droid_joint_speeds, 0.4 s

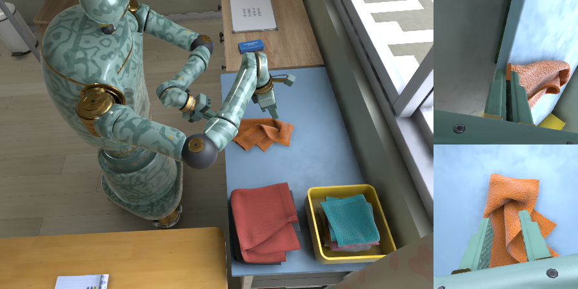R joints 103 32 -78 94 106 -111 -84, 630 -151 923, 36 -2 -93, 0 -100 2, 32. L joints 80 -5 -95 113 81 -150 75, 435 -90 820, 73 -4 -68, 68 1 73, 3. Torso joints 193. Base. Camera 464 -781 1695, -3 55 -83, 100 -3 -6

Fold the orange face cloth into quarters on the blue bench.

[0.09, 0.15, 0.01, 0.12, 0.07, 0.03, 0.45, 0.71, 0.41, 0.07, 0.04, 0.11, 0.46, 0.20, 0.07, 0.99, 0.000, 0.000, 0.000, 0.000]
